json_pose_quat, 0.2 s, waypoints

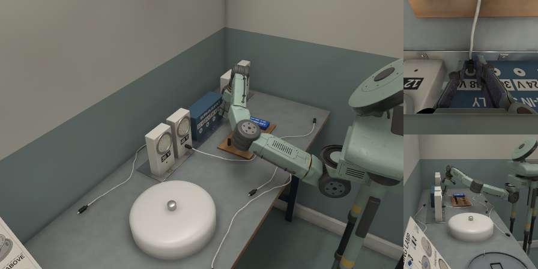R 799 -285 67, 31 -3 -95, 10 99 0, 22. Base. Camera 219 994 976, 39 -70 -60, -88 -46 -4
{"arm": {"position": [0.799, -0.285, 0.067], "rotation": [0.155, 0.051, 0.987, -0.009], "gripper": 0.022}, "base": [0.000, 0.000, 0.000]}

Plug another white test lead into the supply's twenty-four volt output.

{"arm": {"position": [0.747, -0.257, 0.093], "rotation": [0.153, 0.050, 0.987, -0.009], "gripper": 0.039}}
